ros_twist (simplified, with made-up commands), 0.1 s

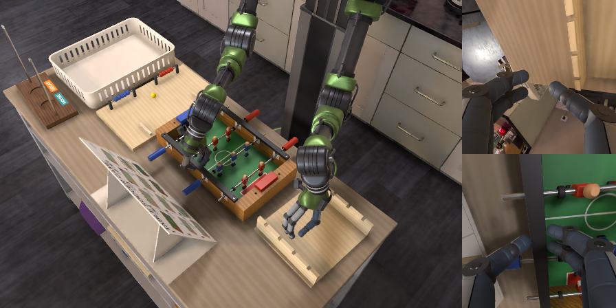R 682 81 953, -5 1 -100, -100 -1 5, 19, tips 0 -19 145, 12 18 147, -12 18 147. L 675 510 1048, 58 9 -81, -76 41 -50, 25, tips 0 21 145, 12 -21 147, -12 -21 146. Base. Camera 1174 755 2056, -43 -45 -78, -73 69 1

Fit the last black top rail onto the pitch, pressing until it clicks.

right_twist: {linear: {x: 0.005, y: 0.000, z: 0.041}, angular: {x: 0.00, y: 0.00, z: 0.00}}
right_gripper: {position: 0.021}
right_thumb: {thumb_x: 0.000, thumb_y: 0.000, thumb_z: 0.000}
right_index: {index_x: 0.000, index_y: 0.000, index_z: 0.000}
right_middle: {middle_x: 0.000, middle_y: 0.013, middle_z: -0.005}
left_twist: {linear: {x: 0.000, y: 0.000, z: 0.000}, angular: {x: 0.00, y: 0.00, z: 0.00}}
left_gripper: {position: 0.025}
left_thumb: {thumb_x: 0.000, thumb_y: 0.000, thumb_z: 0.000}
left_index: {index_x: 0.000, index_y: 0.000, index_z: 0.000}
left_middle: {middle_x: 0.000, middle_y: 0.000, middle_z: 0.000}
cmd_vel: {linear: {x: 0.000, y: 0.000}, angular: {z: 0.00}}
